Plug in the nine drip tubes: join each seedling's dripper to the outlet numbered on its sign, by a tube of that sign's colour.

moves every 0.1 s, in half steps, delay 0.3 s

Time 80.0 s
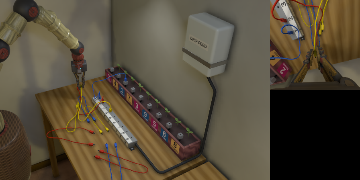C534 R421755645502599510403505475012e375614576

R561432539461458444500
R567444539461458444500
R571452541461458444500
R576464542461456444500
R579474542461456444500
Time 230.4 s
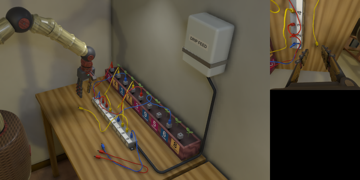C534 R429752614486598512429498429051e376619553

hold
hold
hold
R504508499491498505476
R508522501480496510500
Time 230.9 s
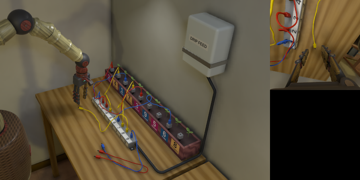C534 R425762614489599509438500422051e376622556

R510538503465494517500
R511542504455490520500
R506546501460492517500
R498550494478496507500
R493540488494498502500
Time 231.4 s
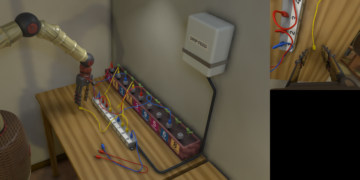C534 R426767615482598495440485421050e382630564

R494520489500500500470
R499506496
R500502500
hold
hold
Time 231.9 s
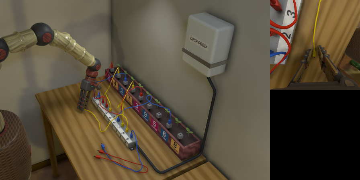C534 R427778614474593475446464424023e390644575

hold
hold
hold
R498488497
R499476496
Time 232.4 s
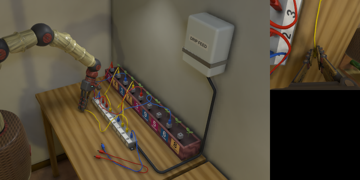C534 R427779615474593475446464424013e390645575

R499450493
R502426486500504500500
R506402472501514502500
R511392453501526502500
R521394430502540503500
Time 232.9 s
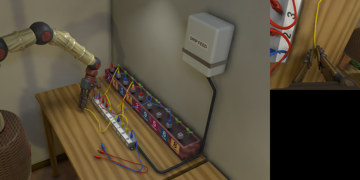C534 R427774614474593475445465424013e389641574

R528406412502554506500
R534424404503568508500
R537438405502574509500
R541450409501576512500
R543456415500578513500
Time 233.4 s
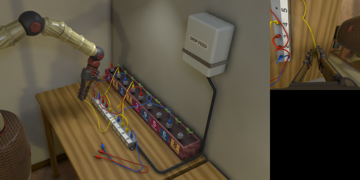C534 R431748600467594486426466442013e386623557

R545458419501578514500
R548460419500576516500
R551464419502576519500
R553466422503574520500
R559468426503574523500
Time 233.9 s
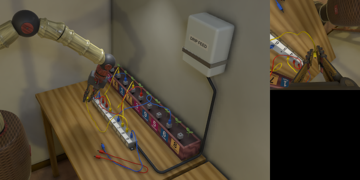C534 R442735576458589517410457503013e389615535

R563470428503574523500
R564474429504572525500
R565476434507572528500
R569478438508572529500
R574480442511572530500
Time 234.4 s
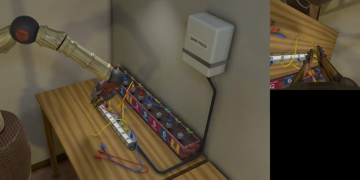C534 R458727555464580548443441557013e394615517

R578482447512570531500
R577484452514570534500
R579486455517568535500
R580488460520568535500
R584490467523566535500
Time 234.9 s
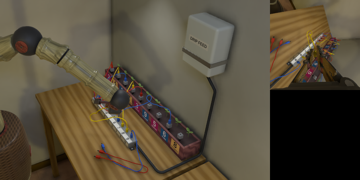C534 R478721538484567573507427568013e401620502

R587492472526566536500
R587494478528564536500
R588496482531562536500
R591496490534562537500
R593498495537560534500
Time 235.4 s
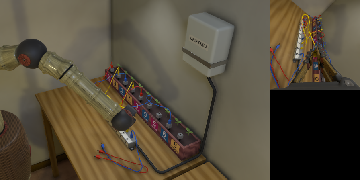C534 R501719527513550586565431530013e407627491

R595502501539558533500
R602506506542558533500
R610512513542552528500
R615520517540546525500
R613536521533538520500
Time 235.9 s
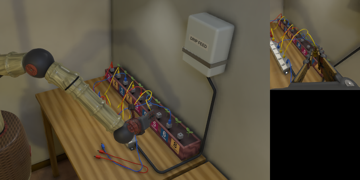C534 R527719523547531583585458468013e413635489

R603550521524528511500
R570568518515518506500
R538574513507510502500
R513562510
R499546508
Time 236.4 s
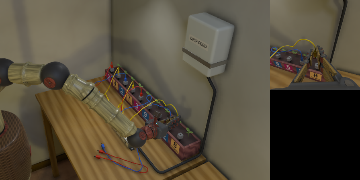C534 R557727525570518569571494430013e426652493

R493528508500500500500
R495514507
hold
hold
R497496502
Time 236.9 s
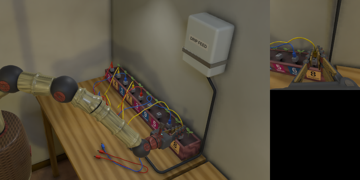C534 R563742526573516567568498427013e431666494

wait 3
R497496502
R497494505
hold
R495496504
hold
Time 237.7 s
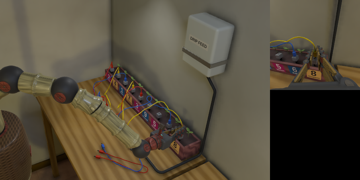C534 R563744527572516567568498427013e431667495

R496496501
hold
R497494502
R498494504499502498500
R498498504
R497502502
R496506501
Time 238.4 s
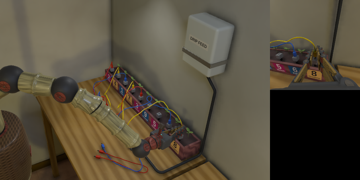C534 R563743527572516567568498427013e431667495

R497510500
R496514501
R496518501
R497520502
R497520502498500504500
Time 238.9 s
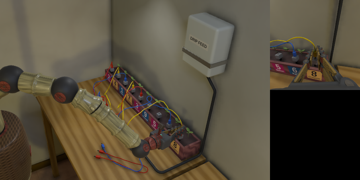C534 R563744528573515567568497427013e431668495

hold
hold
R496504501
R494492502498500504500
hold
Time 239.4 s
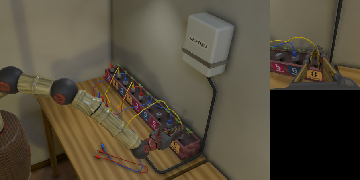C534 R563744528573514567568497427013e432670495

R494496502
R493500501
R494506502
R496510501
R497514502
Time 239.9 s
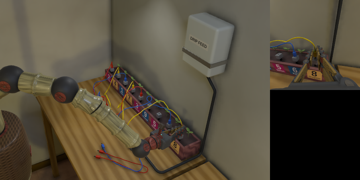C534 R563744528573516567568498427013e431667495

hold
hold
R498498504
R497482502
R497480502
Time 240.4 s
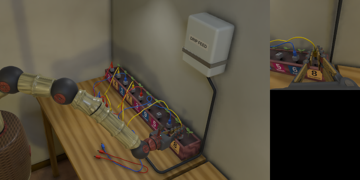C534 R562745527573515567568498427013e432669495

hold
R497486502
R496502501
R497510500
R498510501
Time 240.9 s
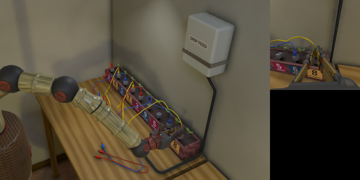C534 R563744528573516567568498427012e431666495

R497510502
R497514502
R497514502
hold
hold
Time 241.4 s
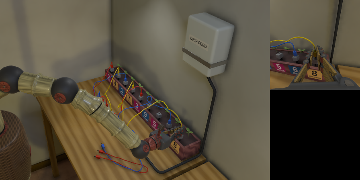C534 R563744528573515567568498427012e431668495

R497512502
R496514501
R496522501
R497530502
R497536502
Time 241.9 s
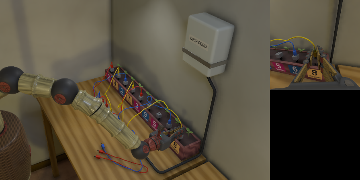C534 R563745528573515567568498427012e432669495

R497540502
hold
R497532502497502505500
hold
hold
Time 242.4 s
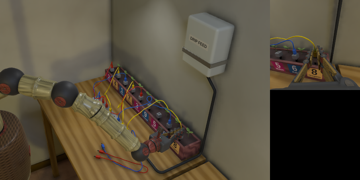C534 R563747527573513567568497427012e432673495

R497518502
R497504502
R497496502
R497492502
R496492501
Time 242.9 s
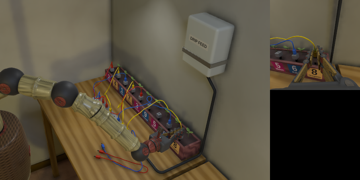C534 R563747527573514567568498427012e432673495

hold
R496492501
hold
hold
hold
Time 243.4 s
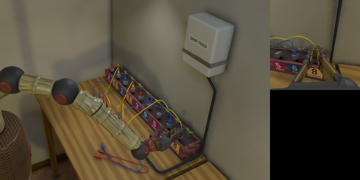C534 R563747528573516567568498426012e432669495

R496494501500500500511
hold
hold
hold
hold
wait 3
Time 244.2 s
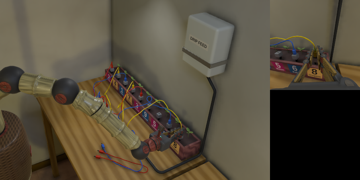C534 R563747528573516567568498426015e431669495

hold
R492496496
R482494486
R460486468
R442476452496498498500
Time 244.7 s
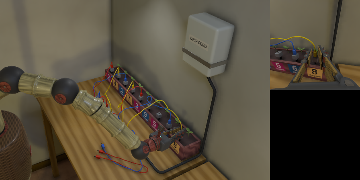C534 R563747528573516567568498426023e431669495

R437448445484490492500
R442424452469482483527
R447420471455472475500
R447438491445464469500
R449456500443460466500
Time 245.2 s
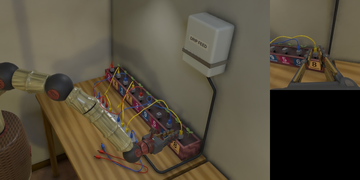C534 R552742518572518567569493428023e426659489

R451468503444458465500
R451478503446456464500
R452482504448454462500
R451486506450452463500
R449486507452452461500
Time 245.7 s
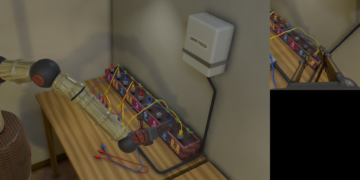C534 R538727514557534575577446466038e417642486

R449490507455450462500
R451492508455446462500
R452496507458444462500
R453496509460444462500
R452496510463442463500
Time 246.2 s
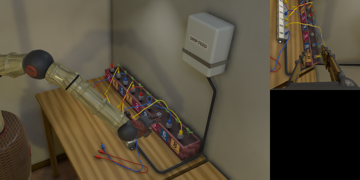C534 R525725515540552576553420527050e412634488

R451498508464440464500
R452502507467438465500
R453502509468436466500
R453504509470436468500
R453504509472436468500
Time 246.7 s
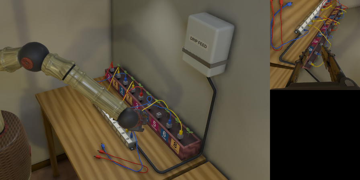C534 R513725517522568570499428570050e408629492

R452508510475434469500
R453510509477432470500
R455512507478432472500
R455514507479430473500
R456516509480430475500
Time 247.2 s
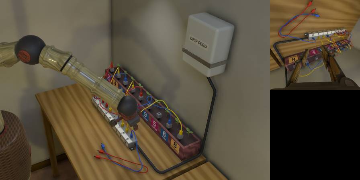C534 R501727519507581558438458566050e404624497

R458516508481430476500
R458520508483430478500
R458522508484428480500
R458524508485428481500
R462524507486428483500
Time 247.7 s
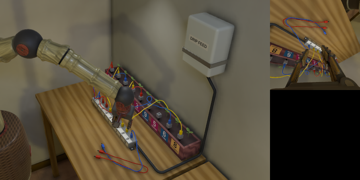C534 R490732521496591542402487518050e400621503

R462528507486426486500
R462534507487426487500
R457542506489426489500
R455552505488428491500
R454564503489440493500
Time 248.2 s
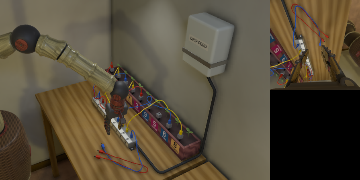C534 R480740522490597523412502452050e397620510

R457572503493454495500
R466560502496474498500
R480538500
R490516497
hold
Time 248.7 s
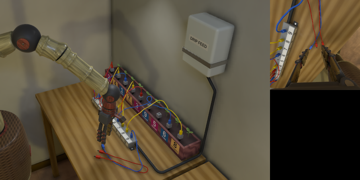C534 R469756524488599507455501411050e395623515

hold
R498496501
hold
Re476538499
R499498498
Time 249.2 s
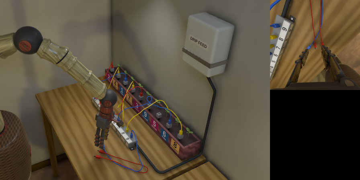C534 R466762524488599506458500409050e396624516

hold
R499498498
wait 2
R497508487500496500476
R495522471502490499500
R494548457502484499500
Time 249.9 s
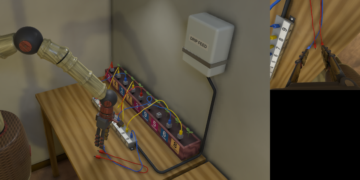C534 R466762524488599506458500409050e396625516

R491566453500480500500
R491564466500486500500
R494544487
R496524498
R494512502
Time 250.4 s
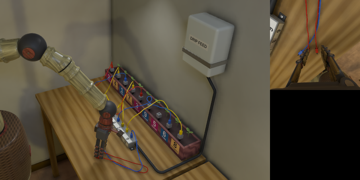C534 R465774515487599505469501405043e400630512

hold
R497500500
hold
R498500501500500500474
hold
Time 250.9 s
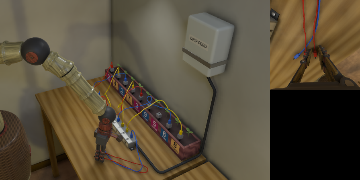C534 R465780514487599505470501405026e403634512

hold
R497500500
hold
hold
hold
hold
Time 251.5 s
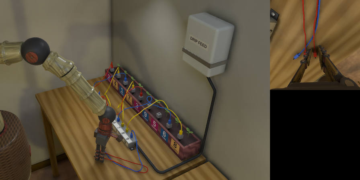C534 R465780514487599504470500405023e403634512

hold
hold
hold
hold
R497492502
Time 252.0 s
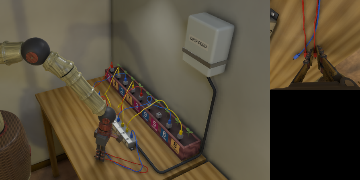C534 R465780514487599504470500405012e403634512

R497482502
R493458508
R486434518496500498500
R471418543489496493500
R456418570483494488500
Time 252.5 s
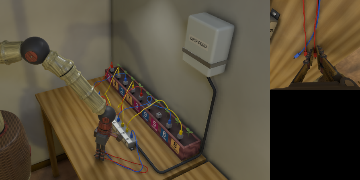C534 R465778514487599505470501405011e402633512

R448430586474492480500
R448448589469490471500
R456464586470488465500
R462472578473488463500
R469478568478488462500
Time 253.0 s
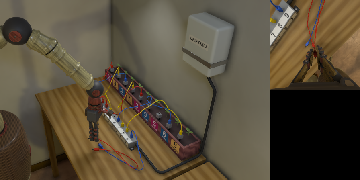C534 R455759530501599488474489404011e385618522

R473482562482488461500
R476486560485486458500
R480486562490484455500
R484486564492482451500
R489486567496480447500
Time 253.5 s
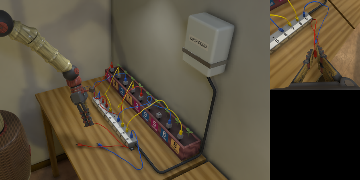C534 R446753551538587468478475406011e363615533

R501488573501474443500e478546527
R514490576506468439500e502544544
R532500574514462440500
R548510567520460444500e538574542
R554524552521462456500
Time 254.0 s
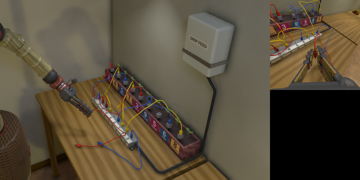C534 R444750570579556476485479403011e350626538

R557544540520466467500
R561550526517472476500e584580536
R570540518512480486500e595560537
R577528513507490492500e589540532
R562516505503496498500
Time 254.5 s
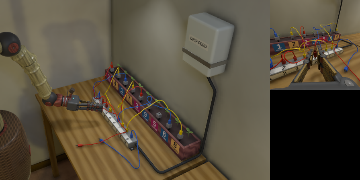C534 R457757586598519511512496401011e361645548

R539510498
R521502494
R509500493
Re525502519
R503498498
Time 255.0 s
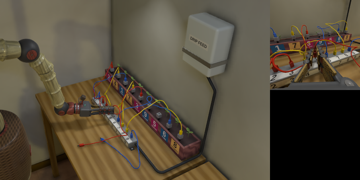C534 R472763590597513519520500402011e378655554

hold
hold
hold
R499496496
R499496493
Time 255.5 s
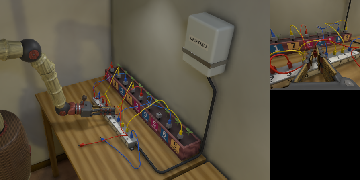C534 R473764590597514519519499402011e380656555

hold
hold
hold
hold
hold
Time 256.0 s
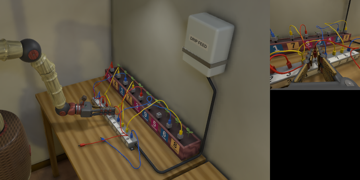C534 R473764589597514519519499402011e380655555

hold
hold
hold
hold
R498496497
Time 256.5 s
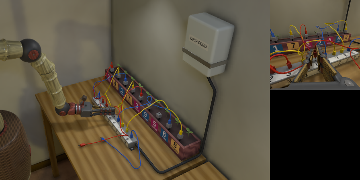C534 R473764589597514519519499402011e380655555

hold
hold
hold
R502502499
R502508499500502500500
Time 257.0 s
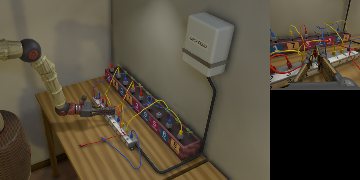C534 R473764589597514519519499402011e380655555

R499508498
R499506498
R498506497
R498506497
R499506498
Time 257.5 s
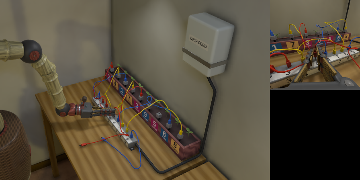C534 R474766589597514518518499402011e380657555

R499508498
R500508497
hold
Re510504510
hold
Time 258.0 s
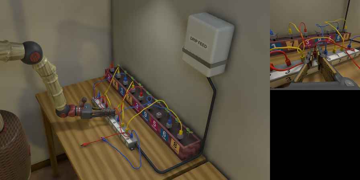C534 R473767589598513518518499402011e381659556

hold
hold
R499508498
R498514497
R498518497
